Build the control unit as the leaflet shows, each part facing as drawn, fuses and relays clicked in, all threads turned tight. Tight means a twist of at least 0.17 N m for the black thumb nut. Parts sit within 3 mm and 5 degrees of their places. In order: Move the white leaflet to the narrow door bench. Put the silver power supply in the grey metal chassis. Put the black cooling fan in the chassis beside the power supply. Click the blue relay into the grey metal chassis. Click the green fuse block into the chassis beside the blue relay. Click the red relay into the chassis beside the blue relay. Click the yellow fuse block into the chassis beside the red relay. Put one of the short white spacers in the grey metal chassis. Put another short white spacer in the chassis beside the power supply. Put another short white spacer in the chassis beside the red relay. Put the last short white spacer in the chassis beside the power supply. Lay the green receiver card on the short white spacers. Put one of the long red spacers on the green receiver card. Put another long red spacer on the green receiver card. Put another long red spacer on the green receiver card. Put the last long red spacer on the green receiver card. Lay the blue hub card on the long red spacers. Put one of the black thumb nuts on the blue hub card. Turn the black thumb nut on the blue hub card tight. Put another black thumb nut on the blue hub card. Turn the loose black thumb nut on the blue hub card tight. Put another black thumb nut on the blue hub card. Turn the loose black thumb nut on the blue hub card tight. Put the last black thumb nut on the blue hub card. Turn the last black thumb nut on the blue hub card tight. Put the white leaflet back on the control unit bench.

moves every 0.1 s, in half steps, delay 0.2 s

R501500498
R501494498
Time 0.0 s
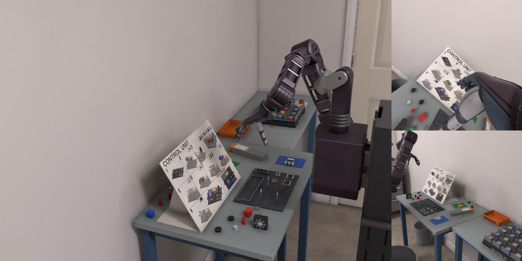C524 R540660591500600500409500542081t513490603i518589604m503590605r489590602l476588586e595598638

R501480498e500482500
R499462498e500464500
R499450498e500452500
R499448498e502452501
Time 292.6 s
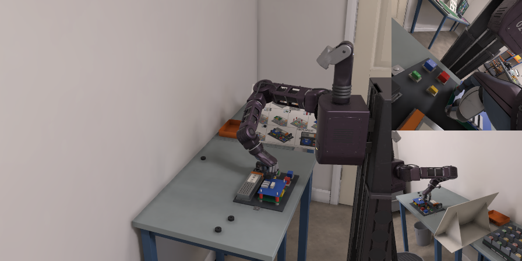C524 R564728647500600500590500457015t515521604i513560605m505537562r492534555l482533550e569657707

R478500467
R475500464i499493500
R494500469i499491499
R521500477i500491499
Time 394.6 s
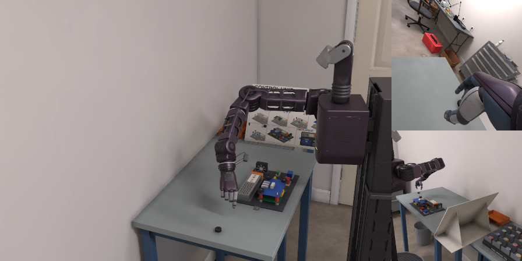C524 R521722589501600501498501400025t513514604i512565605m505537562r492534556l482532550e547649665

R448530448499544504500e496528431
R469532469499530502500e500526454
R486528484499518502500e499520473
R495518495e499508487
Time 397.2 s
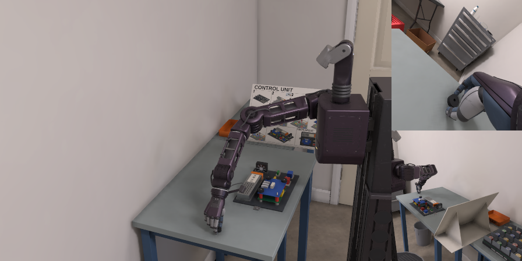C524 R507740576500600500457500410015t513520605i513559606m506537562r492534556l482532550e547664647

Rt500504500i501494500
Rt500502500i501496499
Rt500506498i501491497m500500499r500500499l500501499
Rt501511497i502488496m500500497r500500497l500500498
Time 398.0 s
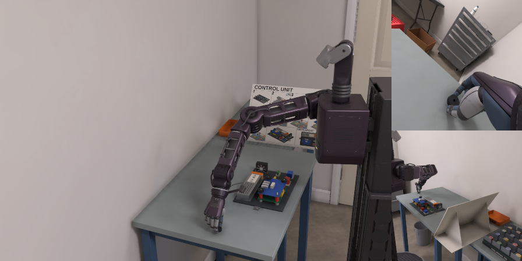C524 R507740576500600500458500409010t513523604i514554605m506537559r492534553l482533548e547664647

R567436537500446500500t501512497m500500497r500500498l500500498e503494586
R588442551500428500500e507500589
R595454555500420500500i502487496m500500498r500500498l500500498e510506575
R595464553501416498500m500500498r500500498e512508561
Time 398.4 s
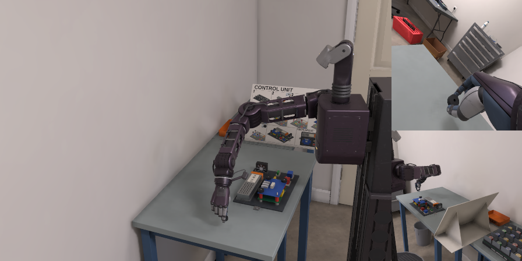C524 R516730581499600500482500402009t513524604i513555606m506537556r492533551l483533546e547663657

R594470551501414498500e511510544
R590472550501416498500e509502536
R592472550501414498500i502488496m500501499r500501499l500501499e507496527
R592474550501414498500e503488518
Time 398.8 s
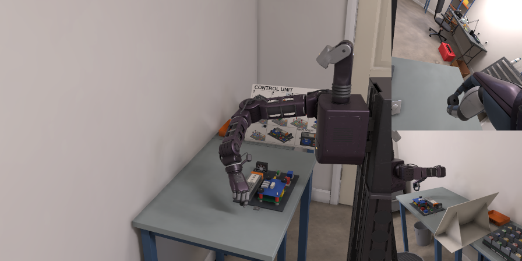C524 R534722592499600500537501407010t513523604i513554606m506537554r492533549l483533544e549664670

R594474551501416498500e501482511
R597478554502418499500e501468513
R599484556502422499500t502512497r499501499l500501500e498452506
R586500548503436497500e498456501
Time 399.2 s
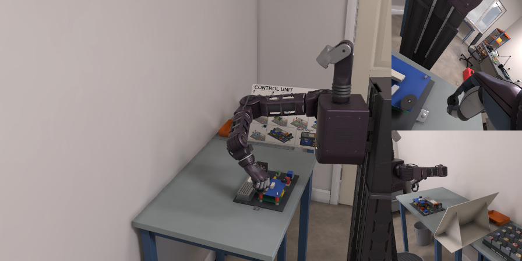C524 R551717602499600499581501442010t513523604i513554605m506538553r492534548l482534543e550662675

R569518537501452496500e496468493
R542530520501472498500
R517532507502488499500
R504522501502496499500
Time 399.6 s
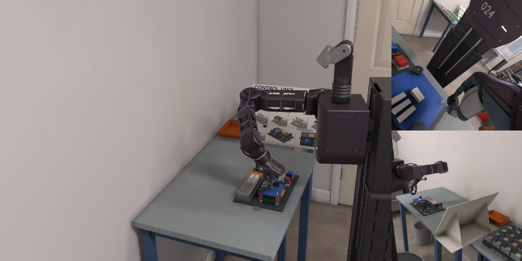C524 R567718611500600500598500479010t513523604i513554605m506538553r491535548l482535543e550654676

hold
hold
hold
hold
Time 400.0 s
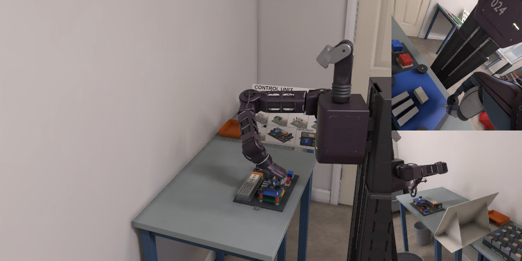C524 R568722612500600500598500482010t513523604i513554605m506538553r491535548l482535543e549656674

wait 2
R501502498
R501506498
R501510498
R501512498498500501500
R501514498
R501512498
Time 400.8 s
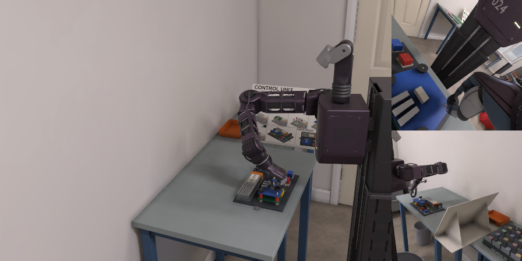C524 R568723612500600500598500482010t513523604i513554605m506538553r491535548l482535543e549657674

R501510498
R501506498
R501504498
hold
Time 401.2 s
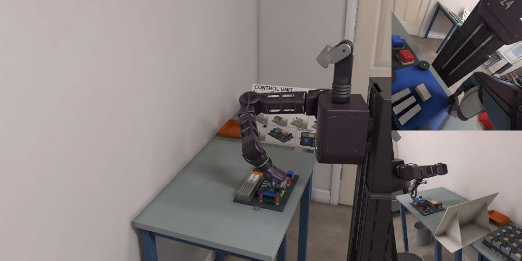C524 R568725612500600499598500482010t513523604i513554605m506538553r491535548l482535543e549658674

hold
hold
R502502499
R502504499
R502506499
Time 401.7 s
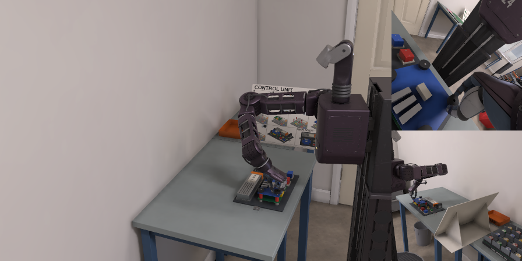C524 R568726612500600499598500482010t513523604i513554605m506538553r491535548l482535543e549659674

R501506498
hold
R501502498
hold
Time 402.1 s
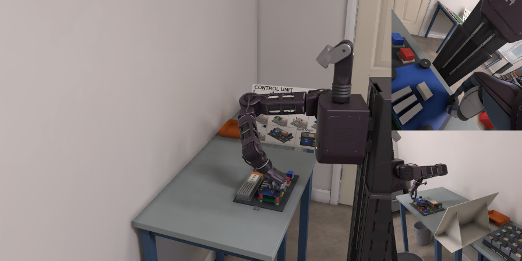C524 R568727612500600499598500482010t513523604i513554605m506538553r491535548l482535543e549660674

hold
Rt500507499i500494499
Rt500501500i500500501
Rt500498500i500502500
Rt500496500i500504500
Rt500496500i500504499
hold
Rt500499500m500499504r500500503l500499503
Ri500501500m500498506r500499503
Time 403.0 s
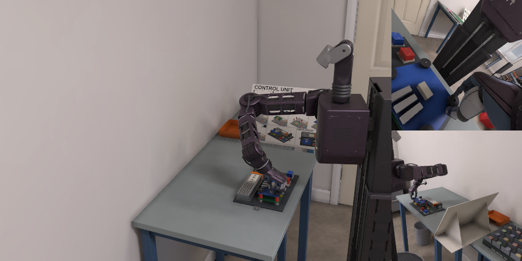C524 R568727612500600499598500482016t513519605i513558606m506538553r491535548l482535543e549660674

R496498505m500499506r500498504
R485498519502500501500m499500505r500499504l501498503
R479498515m499500504r500500504
R483498495m500500502e496492491
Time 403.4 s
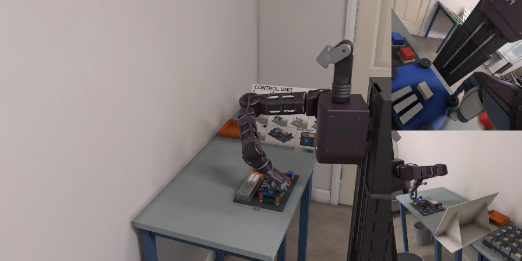C524 R567727612500600499598500482017t513518605i513560605m506536558r491534551l482534546e549660674

R486500475l500500501
R483500464i501492499r500500501
R493500465i500490499l500501501
R516500473i500489499
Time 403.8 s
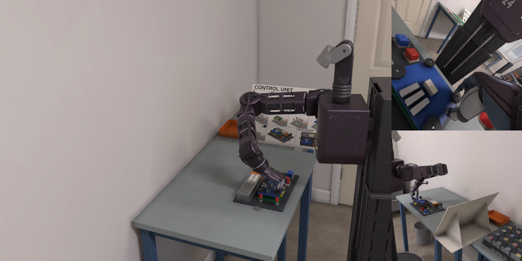C524 R565727613500600500598500482021t513518605i513567606m505536562r492534555l482532549e549659674

R535500487i500492499
R542500499i500500501m500500501
R534500511i500503501
R521500522i500503500
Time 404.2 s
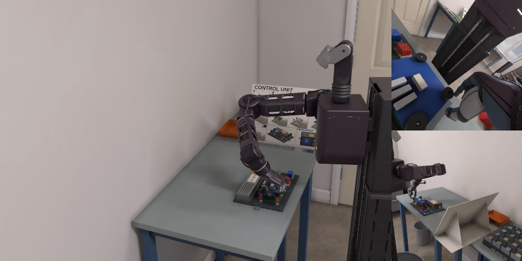C524 R566727607500600500598500482016t513518605i513557605m506536562r492534555l482533550e548660670

R514500531t500501500e507490527
R515500535t504503500
R508500533t508506500
R489500526t509510499
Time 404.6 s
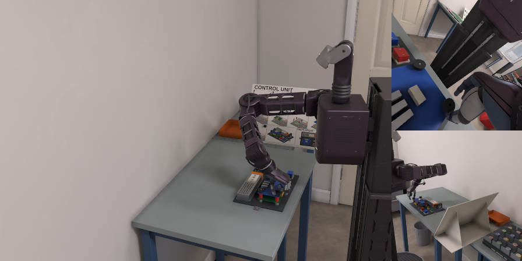C524 R571727611499600500598501482022t506513605i513559605m506536563r492534555l482533550e549659673

R470500510t506511499
R461500498t501503499
R469500485t498499500
R480500474
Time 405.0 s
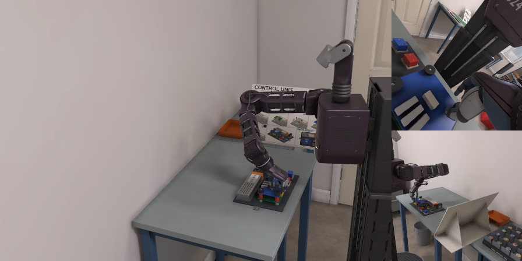C524 R569727616499600500598501481016t515520604i513560605m506536563r492534555l482533550e550658678

R487500465
R484500458e489498464
R492500462i499492499
R513500475i500490499
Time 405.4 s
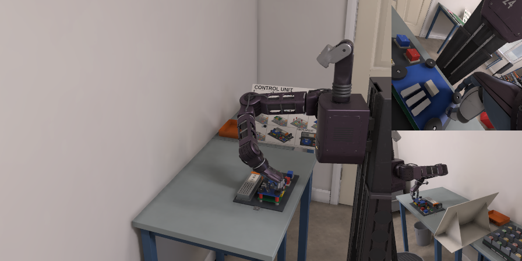C524 R565727613500600500598500482020t513519604i513567606m506536563r492534555l482533550e549660674

R534500489i500495500
R543500501i500500501
R536498512i500502500
R521498522
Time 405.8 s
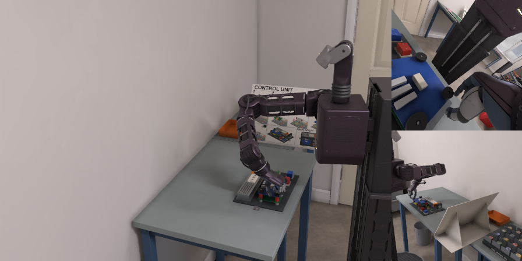C524 R566727607500600500598500482016t513519604i513558605m506536563r492534555l482533550e548659669

R515500529i500501500
R517500536
R508500533t508507500e509492529
R489500526t509511500e505490518
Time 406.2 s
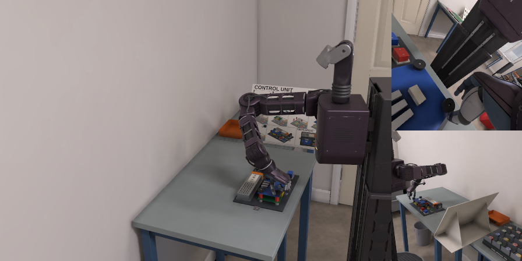C524 R571727611499600500598501482022t506513604i513560605m506536563r492534555l482533550e549659673

R470500510t506511500
R459500497t501503500
R467500485t498499500
R480500474
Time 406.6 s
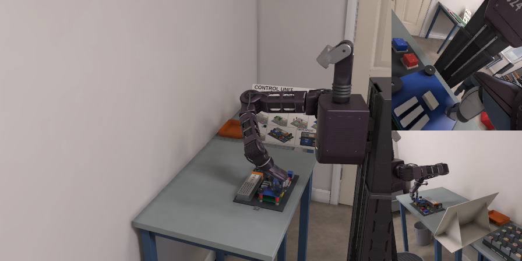C524 R569727616499600500598501482016t515520604i513560606m506536563r492534555l482533550e550658678

R487498465t498498500
R484500458i499495499
R494500463i499491499
R515500475i500490499
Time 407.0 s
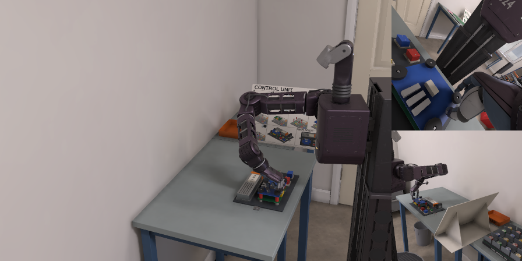C524 R565727613500600500598500482020t513519604i513567606m506536563r492534555l482533550e549659674

R534500489i500495499
R542500499i500501500e500496500
R534500511e503492513
R523500523e505490520
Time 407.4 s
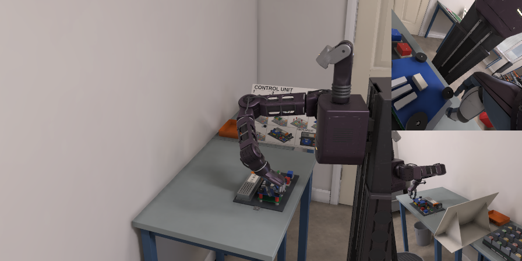C524 R566727608500600500598500482016t513519604i513558605m506536563r492534555l482533550e548660670

R514500531
R517500536t505503500
R508500533t508506500
R489500526t510510500
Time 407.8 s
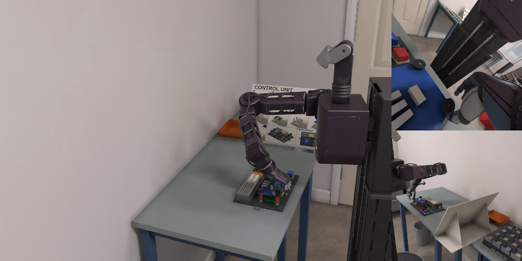C524 R571727611499600500598501482022t506514604i513560605m506536563r492534555l482533550e549658673

R470500510t507511499
R461500498t501503500
R467500485t498499500
R480500474
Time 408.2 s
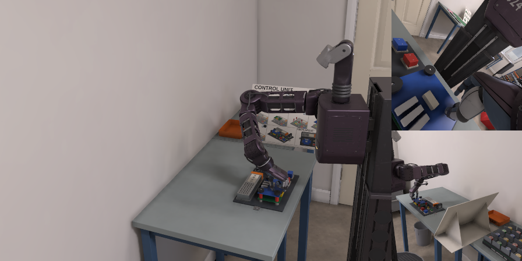C524 R569727616499600500598501482016t515520604i513560605m506536563r492534555l482533550e550658678

R487500465t498498500
R484500458i499494499e489500464
R492500462i499491499
R513500475i500490499
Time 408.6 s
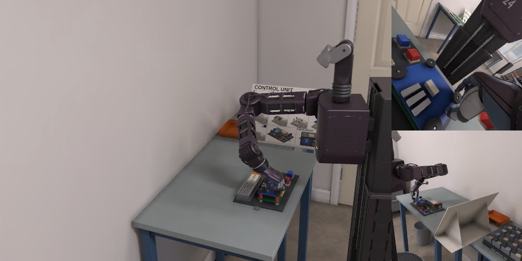C524 R565727613500600500598500482020t513519604i513567606m506536563r492534555l482533550e549659674

R536500489
R543500501i500501500
R536500512
R521500522
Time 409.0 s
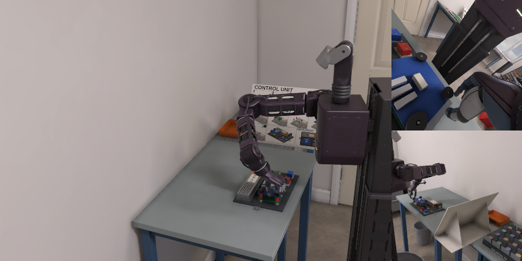C524 R566727607500600500598500482016t513518604i512558605m506536563r492534555l482533550e548659669

R513500528e507492527
R515498535t505504500e509490529
R509498534t507507500
R489500524t508510500
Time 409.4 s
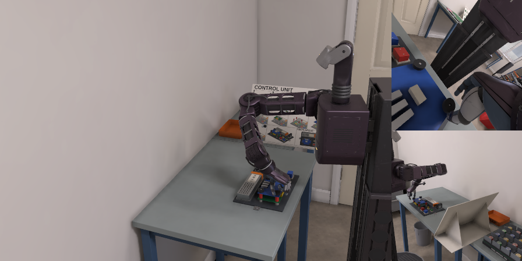C524 R571727611499600500598501482022t507513604i512560605m506536563r492534555l482533550e549659673

R470500510t506511499
R459500497t501503499
R467500485t499499500
R480500474t498497500
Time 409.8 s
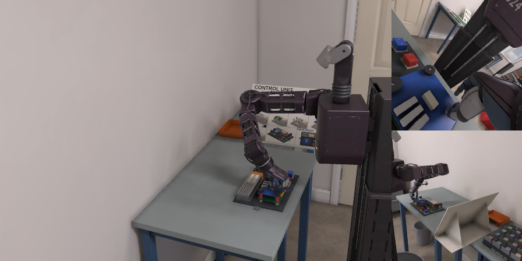C524 R569727616499600500598501482015t514520604i512560605m506536563r492534555l482533550e550658677

R487500465i500498500
R484500458e490502462
R494500463i499491499e492498469
R515500475i500490499e495498480
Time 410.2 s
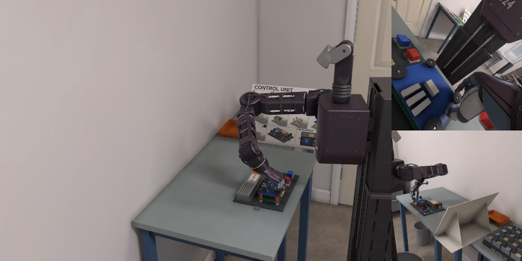C524 R565727613500600500598500482020t513519604i513567606m506536563r492534555l482533550e549659674

R528500489i500495500e498496493
Ri500501500
hold
hold
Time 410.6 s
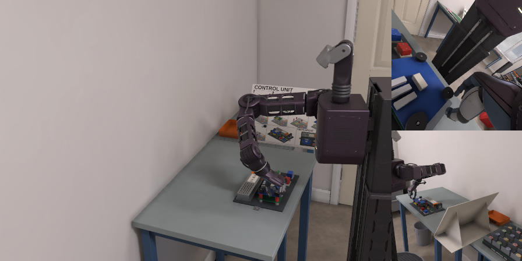C524 R566727607500600500598500482016t513519604i513558605m506536563r492534555l482533550e548659669

R501500496
R505500497
R516500502
R527500507
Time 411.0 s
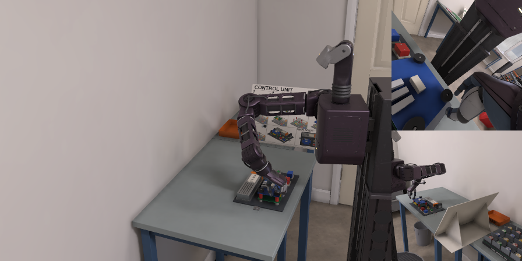C524 R567727607500600500598500482017t513519604i512560605m506536563r492534555l482533550e548658669

R526500518
R518500526
R516500533
R515500537t506505500
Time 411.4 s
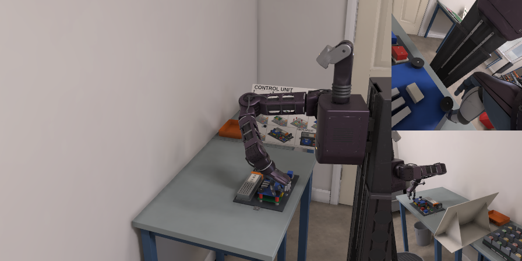C524 R570727609499600500598501482020t509515604i512560605m506536563r492534555l482533550e548658671

R498500531t508509500
R478500519t507512500
R464500503t503507500e499498496
R463500492t499501500e495496486
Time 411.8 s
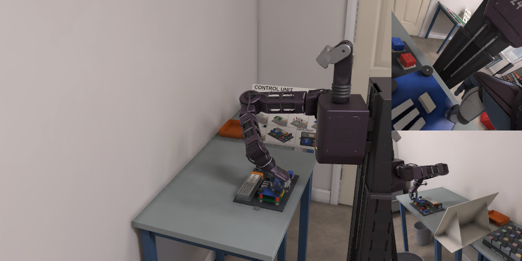C524 R571727616499600500598501482018t513517604i512560605m506536563r492534555l482533550e550658677

R473500478t498498500
R485500471
R485500463
R484500458i499493500
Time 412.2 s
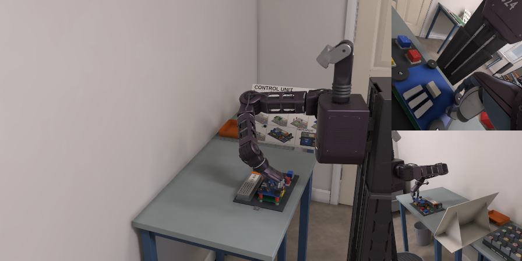C524 R565727614500600500598500482018t513520604i513565606m506536563r492534555l482533550e550658676

R503500468i500490499
R526500482i501490499
R540500497i500498500
R540500505i500502500e501494504
